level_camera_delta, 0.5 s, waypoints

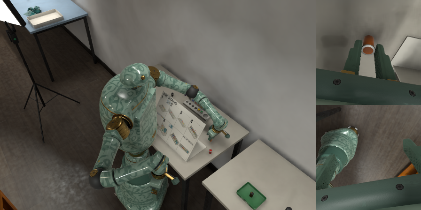R -28 1170 651, 0 100 0, -34 0 -94, 110. L 325 1507 1211, -16 97 19, -79 -1 -62, 22. Base. Camera 1541, -2 70 72, 100 3 0

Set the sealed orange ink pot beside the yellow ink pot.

R500500500 L491453532502500498495 B500500500
